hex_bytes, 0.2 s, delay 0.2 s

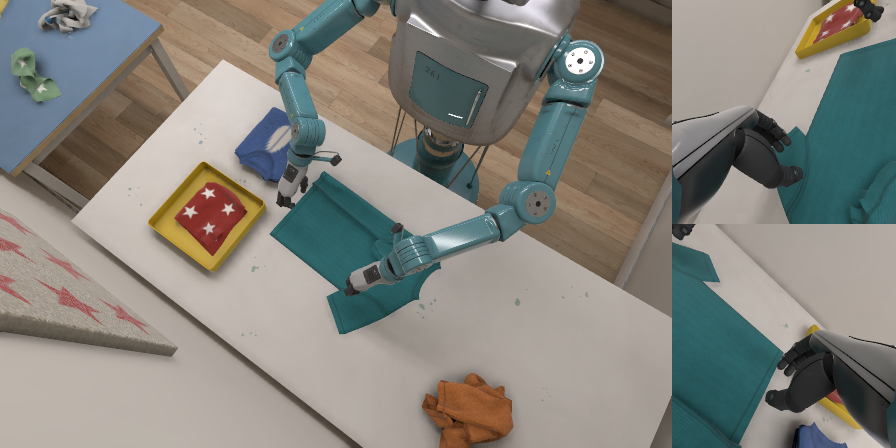R -160 1113 494, 3 100 4, -65 5 -76, 35, tips 15 22 124, 21 72 125, 4 72 125. L 23 1113 244, 0 100 0, 94 0 33, 35, tips 15 -22 125, 21 -72 126, 4 -72 125. Base. Camera 1196, -4 94 35, 100 5 0

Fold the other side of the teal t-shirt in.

800800800800800800A2A800800800800800800800800800800800800800800800A0E8008008008008008008008008009BE7EB800
